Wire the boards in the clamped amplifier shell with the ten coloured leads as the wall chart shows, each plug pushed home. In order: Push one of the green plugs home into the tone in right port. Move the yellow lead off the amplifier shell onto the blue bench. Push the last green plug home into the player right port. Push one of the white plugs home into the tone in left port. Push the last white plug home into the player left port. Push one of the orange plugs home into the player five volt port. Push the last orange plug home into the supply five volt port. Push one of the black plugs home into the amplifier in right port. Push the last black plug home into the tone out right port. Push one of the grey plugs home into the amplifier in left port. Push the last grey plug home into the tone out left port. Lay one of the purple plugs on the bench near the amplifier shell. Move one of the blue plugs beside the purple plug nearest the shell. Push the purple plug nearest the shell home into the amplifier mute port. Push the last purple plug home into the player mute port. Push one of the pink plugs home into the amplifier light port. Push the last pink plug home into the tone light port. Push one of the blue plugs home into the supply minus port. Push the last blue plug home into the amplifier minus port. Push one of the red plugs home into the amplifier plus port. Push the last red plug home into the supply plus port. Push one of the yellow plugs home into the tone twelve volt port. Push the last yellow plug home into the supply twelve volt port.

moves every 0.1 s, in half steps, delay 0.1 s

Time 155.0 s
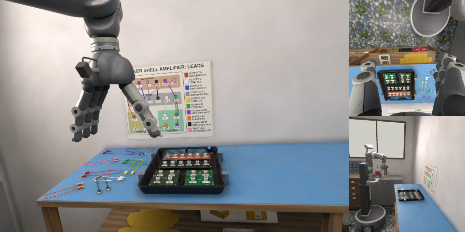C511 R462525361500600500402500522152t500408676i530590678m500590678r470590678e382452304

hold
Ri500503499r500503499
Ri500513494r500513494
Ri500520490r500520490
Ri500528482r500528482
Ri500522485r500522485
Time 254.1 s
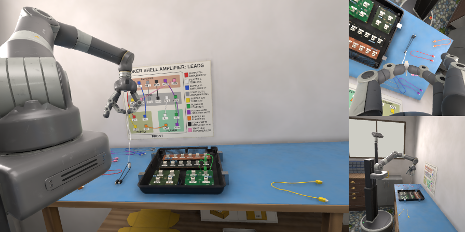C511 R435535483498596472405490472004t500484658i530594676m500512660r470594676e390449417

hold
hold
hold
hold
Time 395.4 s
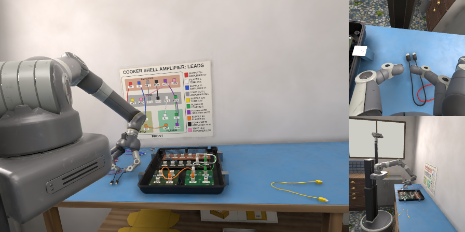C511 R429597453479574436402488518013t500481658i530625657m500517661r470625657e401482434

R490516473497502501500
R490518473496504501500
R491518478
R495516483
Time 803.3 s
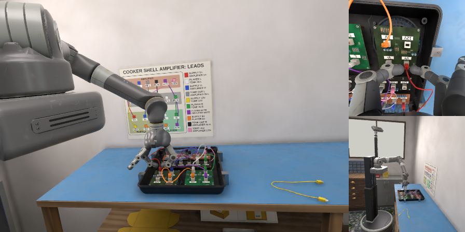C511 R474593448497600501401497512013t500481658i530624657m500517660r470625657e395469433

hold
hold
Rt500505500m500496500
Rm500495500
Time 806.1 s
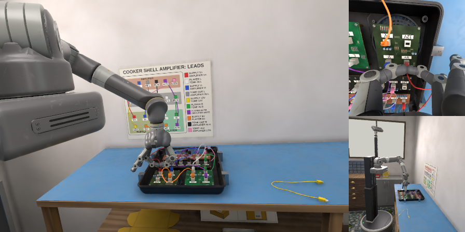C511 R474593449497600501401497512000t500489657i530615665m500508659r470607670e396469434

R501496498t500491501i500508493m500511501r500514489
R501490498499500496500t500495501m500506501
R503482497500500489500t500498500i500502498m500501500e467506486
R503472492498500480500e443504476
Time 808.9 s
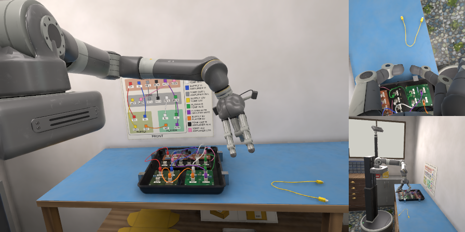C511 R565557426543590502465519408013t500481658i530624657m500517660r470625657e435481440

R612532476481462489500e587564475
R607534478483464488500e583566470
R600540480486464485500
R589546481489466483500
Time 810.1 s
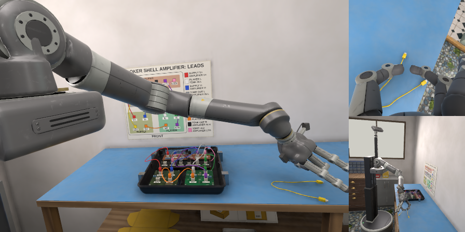C511 R618591414562577515535490407013t500481658i530624657m500517660r470625657e479514417

R515528501500492494500e514506486
R506516502e507504492
R500508500e501502498
R499502502
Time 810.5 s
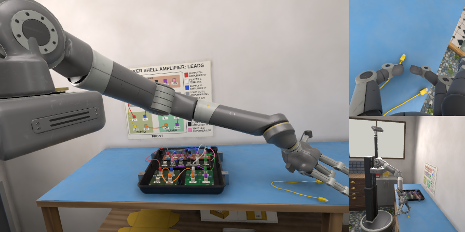C511 R621596413564575518539488409013t500481658i530624657m500517660r470625657e483515414

hold
R499500502
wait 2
R502500505501506498500
R507502509503514499500
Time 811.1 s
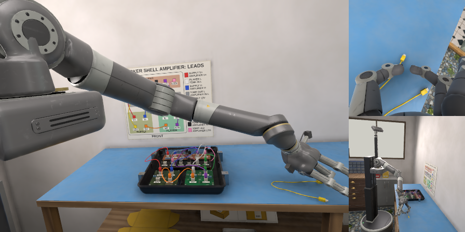C511 R621597414564575518539488409013t500481658i530624657m500517660r470625657e483515414

R512504515503524499500
R517506517503532499500
R518510521503532499500
R517514519503526499500
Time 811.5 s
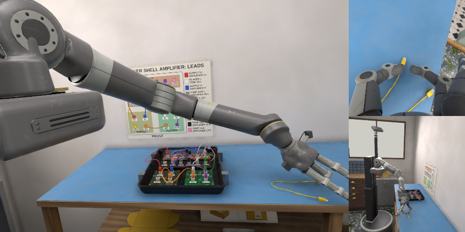C511 R624598416567574508523490403013t500481658i530624657m500517660r470625657e484513414

R513516511501518496500
R509518505
R506518502500502500500e515502486
R506516502e517494489
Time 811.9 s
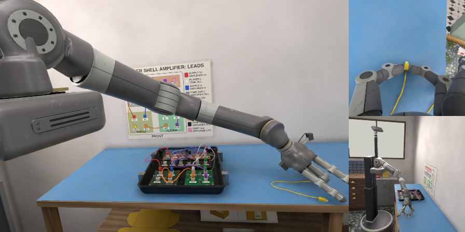C511 R626601419568573500509491401013t500481658i530624657m500517660r470625657e488514410

R504512501e510498491
R501508498
R500504500
hold
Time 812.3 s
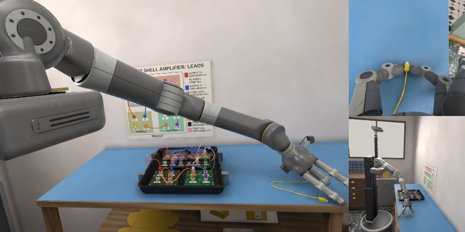C511 R628604419568573499508491401013t500481658i530624657m500517660r470625657e490514408

hold
hold
Rt500505500m500495500
hold
Rm500495500
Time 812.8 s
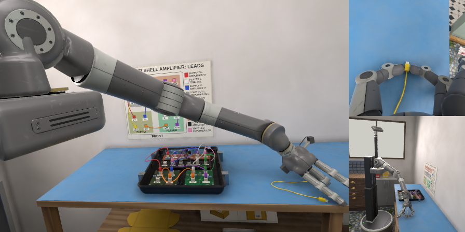C511 R628604419568573499509491401011t500482658i530624657m500516660r470625657e490514408

Rt500499500m500499500
Rt500501499i500498502m500496498r500497503
Rt500503497i500494505m500494496r500493506
Rt500504498i500493506m500493497
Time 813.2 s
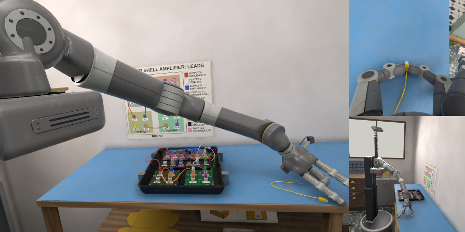C511 R628604419568573499509491401005t500484658i530624657m500513660r470625657e490514408

Ri500492506m500493497r500493506
R499498502t500505497i500492506m500492496r500492506
R501494503i500492506
R501486503t500506497i500492505m500491495r500492506
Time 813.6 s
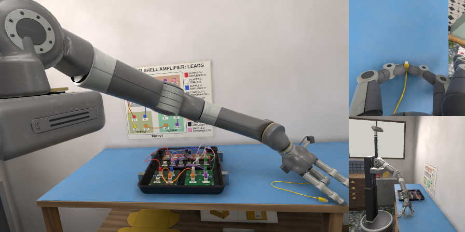C511 R627604419568573499509491401005t500484658i530616664m500512660r470621660e490514408

R500474500i500492505r500492506
R501468498i500492505r500492505
R500472500i500492505r500492505
R500484500i500492504r500492505
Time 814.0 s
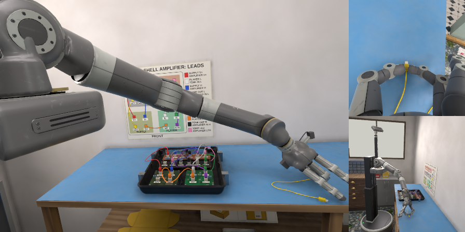C511 R628599419568573500509491401005t500485658i530606670m500512660r470611668e489511411

Ri500491504r500492505
Ri500493503r500492505
Rr500493504
hold
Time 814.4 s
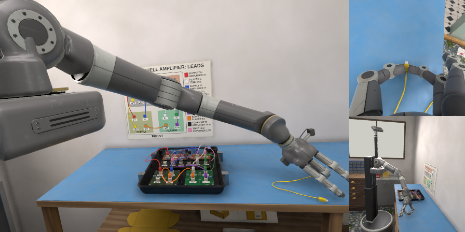C511 R628597419568573500509491401005t500485658i530596675m500512660r470602673e489509412

Rt500510495i500501500m500486492r500498500e504492501
Rt500511494i500501500m500484491r500499500e509476503
Ri500500501m500483490r500499500e514468503
Rt500511493i500499501r500498501e515468501
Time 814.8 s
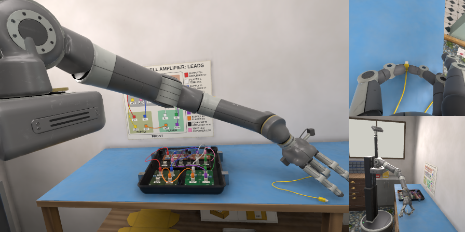C511 R628597419568573500509491401004t500485658i530596676m500512660r470597675e490507412

Re515468499
Ri500499500e516468497
Re514472496
Re515472495
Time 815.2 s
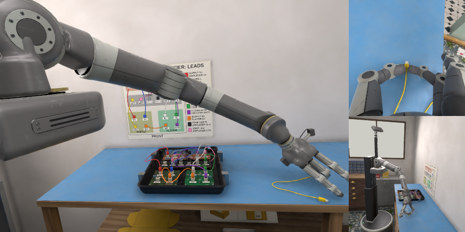C511 R628597419569573500509491401004t500485658i530595676m500512660r470595676e493500412

Re515472493
Re515476493
Re513478492
Re513482492
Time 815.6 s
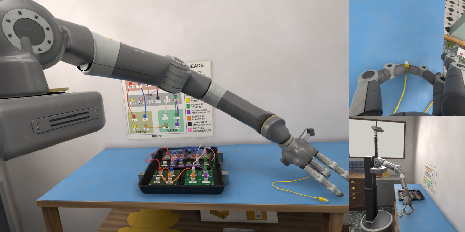C511 R628597419569573499509491401004t500485658i530595676m500512660r470595676e497494411

Re512482491
hold
Re509486493
R496488494
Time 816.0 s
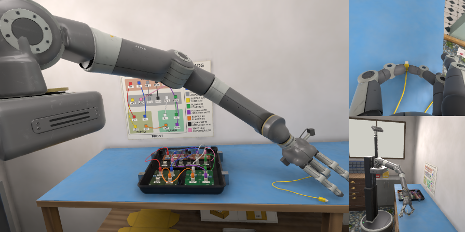C511 R628597419568573499508491401004t500485658i530595676m500512660r470595676e499491409

R493472485
R485454471
R478436460
R471420456
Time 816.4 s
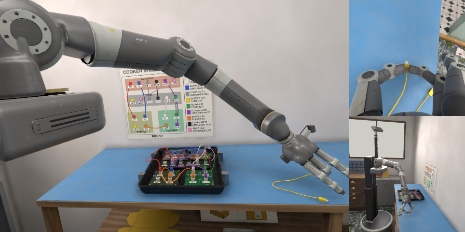C511 R626591416569573499508491401004t500485658i530595676m500512660r470595676e502479408

R469412451
R467406448
R468394446e490376456
R470382447e474378459
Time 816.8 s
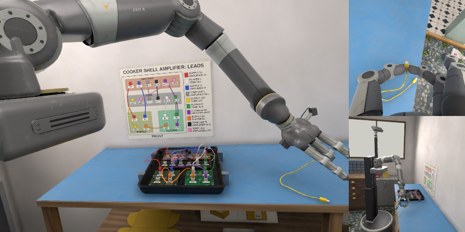C511 R619572406569572500509491401004t500485658i530595676m500512660r470595676e505449399

R474374455e461386467
R478370467
R482368479
R482368490
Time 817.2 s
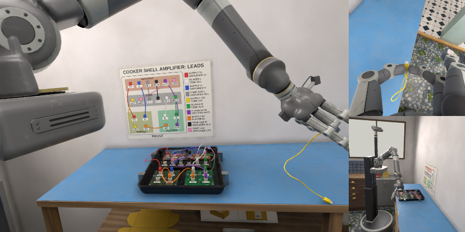C511 R614548397569572500509491401004t500485658i530595676m500512660r470595676e497423391

R477366500
R470366506
R459370513
R449376518499504502500
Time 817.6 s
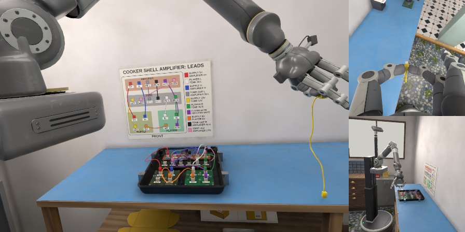C511 R609519396569573500509492401004t500485658i530595676m500512660r470595676e480407392

R438392525498506506500e404464521
R429412528497508508500e409472517
R422434528499514510500e412486526
R414456533499518515500
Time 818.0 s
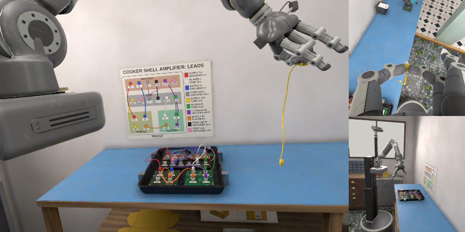C511 R594491401566575498507492401004t500485658i530595676m500512660r470595676e458398395

R405470541500520517500
R390482546502524520500
R375488549501526522500
R365494552502528524500
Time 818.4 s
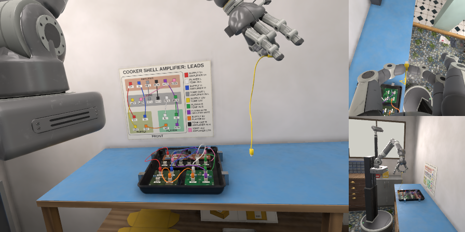C511 R575485408558581492495493400004t500485658i530595676m500512660r470595676e440397401

R360496555504530525500
R357496556508532526500e438496491
R356498555510532527500e445490481
R356498555510530525500e448490478
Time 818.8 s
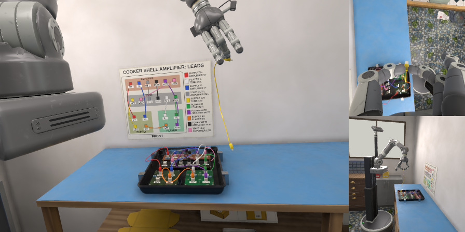C511 R540484421538591485473495404004t500485658i530595676m500512660r470595676e423397401

R353498556510530525500e452488473
R353498556512532525500
R354498555515532524500
R354498553517532523500
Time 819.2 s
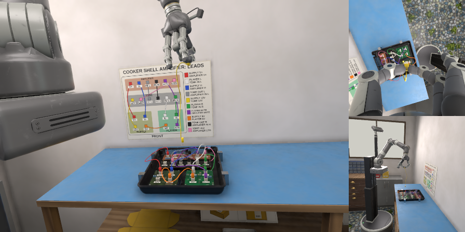C511 R507484434519597487452498412004t500485658i530595676m500512660r470595676e411394394

R352498554518530521500
R352498554519530519500
R352498554519532519500
R352498552521532518500
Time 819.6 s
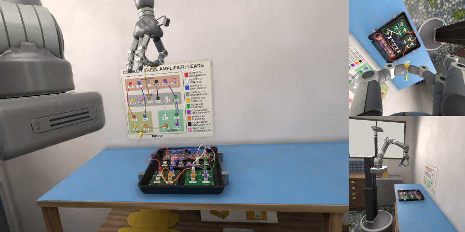C511 R475484446503600499433501426004t500485658i530595676m500512660r470595676e401391383

R354500553522532516500
R357502551523530514500e452502445
R361508551523530512500e446510447
R369518547523530512500e440518453
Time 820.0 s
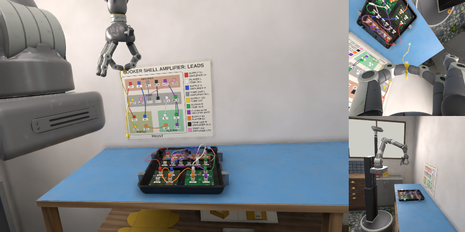C511 R442485457494599515417504444004t500485658i530595676m500512660r470595676e389391370

R377532544522528510500e437526461
R389552539523528508500e437534467
R400570537523528506500e457524472
R415584532524526504500e491502482
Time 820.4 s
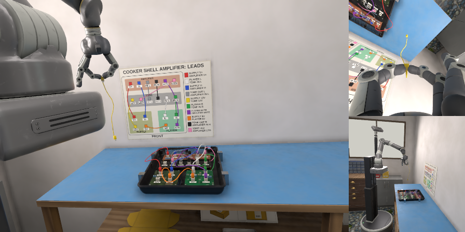C511 R418491466493595530408505462004t500485658i530595676m500512660r470595676e375397362

R427596525522526504500e505494498
R440602519520524503500e488512515
R452602517518520502500e473528529
R471594511515514501500
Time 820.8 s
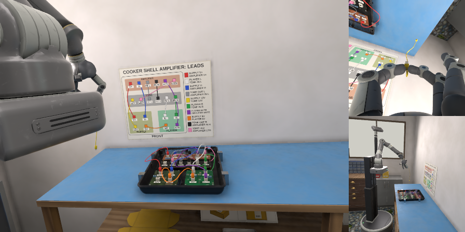C511 R399514473499588547401507485004t500485658i530595676m500512660r470595676e372399362

R489584507510508501500e495520549
R509576503506506502500e488530551
R528570504t500512492m500484491e463554544
R541568504
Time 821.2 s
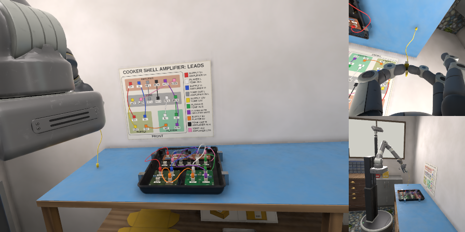C511 R396534475503585553400507494004t500485658i530595676m500512660r470595676e368406372

R566564504
R592562503
R609558502e489580581
R611554503
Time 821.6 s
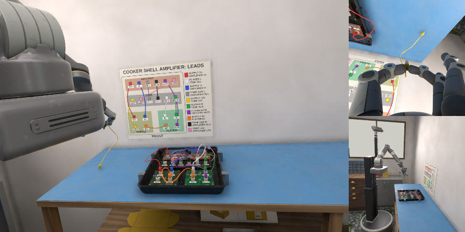C511 R410549475503585553400507494004t500485658i530595676m500513660r470595676e361422385

R609554502r500499500
R612554501t500511492m500484491
R613554499m500483490e549568589
R611554499e557574586
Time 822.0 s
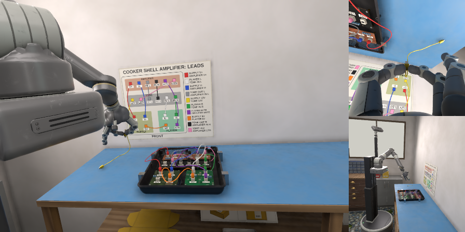C511 R435561476503585553400507494004t500485658i530595676m500513661r470594676e366437406

R606554499t500510493i500499500m500485492e569568581
R604554500t500511492m500483490
R597556500
R587554499
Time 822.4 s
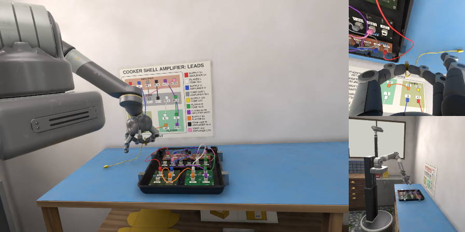C511 R459573476503585553400507494004t500485658i530594676m500513661r470594676e382452424

R568550499i500501500
R551548499e540554525
R532542499e523550514
R519534500t500511493e514532509
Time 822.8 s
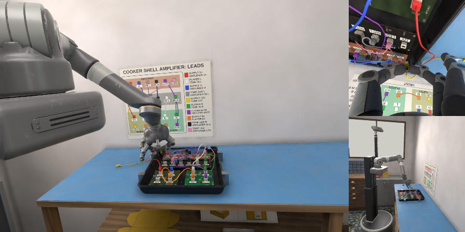C511 R475585476502585553400507494004t500485658i530595676m500513661r470594676e396465433

R508524501t500510493i500499500m500485491e507518505
R503516499t500507496m500490495r500499501e506514502
R501508498t500505496m500492496e500508500
R500502500e500502500
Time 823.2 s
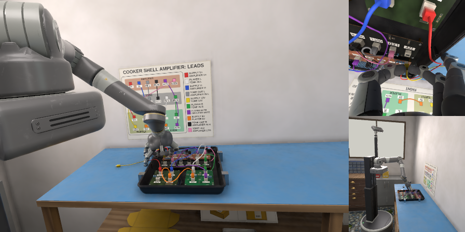C511 R477591476503585553400507494004t500485658i530594676m500513661r470594676e399470435

Rr500501500e500498500
hold
hold
hold
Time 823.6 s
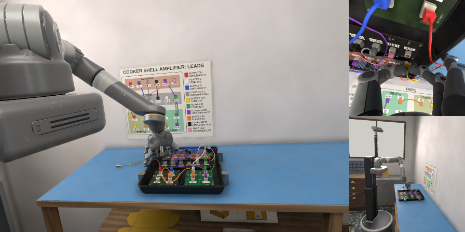C511 R477592476503585553400507494004t500485658i530594676m500513661r470594677e399470435

hold
R502506501
R504512499
R504514499t500505498i500501500m500491495
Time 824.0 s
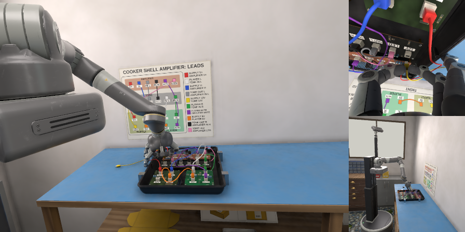C511 R477592476503585553400507494004t500485658i530594676m500513661r470595677e399471435

R501514498
R499508496492500499500t500506497m500489494
R500502494485498499500t500508496m500488493
R499498496484498498500t500509495m500486492
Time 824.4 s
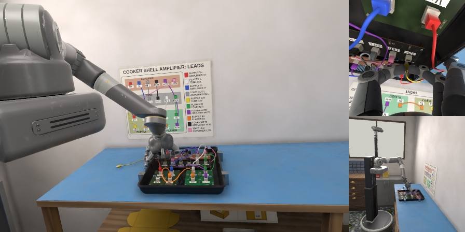C511 R478595476503585552400507494004t500485658i530595676m500512661r470595677e400472435

R501498496482498498500t500510494m500484491
R501498496481498500500t500511493m500483489
R502498494481498500500t500512493m500482489
R504498495482498498500
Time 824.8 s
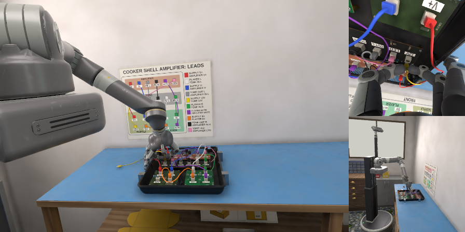C511 R478594475503592539401507490004t500485658i530595676m500512661r470595677e398471435

R501496496482498498500
hold
R503498499
hold
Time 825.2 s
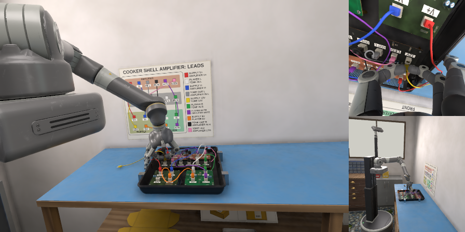C511 R478594474504596529401507488004t500485659i530595676m500513661r470595677e398470434

R501500498
hold
hold
hold
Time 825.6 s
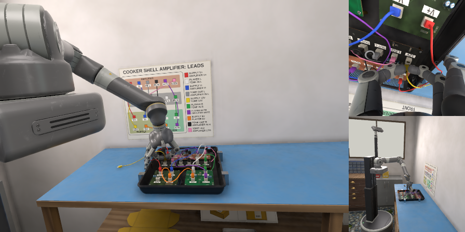C511 R478594474504596528401507488004t500485659i530595676m500513661r470595677e398470435

hold
hold
hold
hold
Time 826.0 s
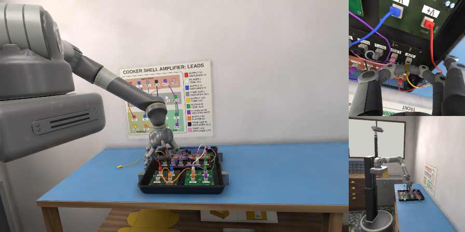C511 R478594474504596528401507488004t500485659i530595676m500513661r470595677e398470435

hold
R500494500
R499490502499502502500
R500484500499514504500e498486499
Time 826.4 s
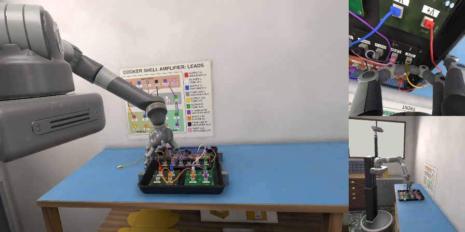C511 R478593474504596528401507488004t500485659i530595676m500513661r470595677e398469434

R499482497500526506500e503478499
R495490490501530509500e503478499
R496498482501528509500
R498498489501518504500
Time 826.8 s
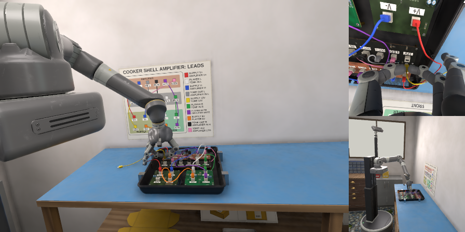C511 R478591473504596528400503505004t500485659i530595676m500513661r470595677e398466434

hold
hold
hold
R500506500
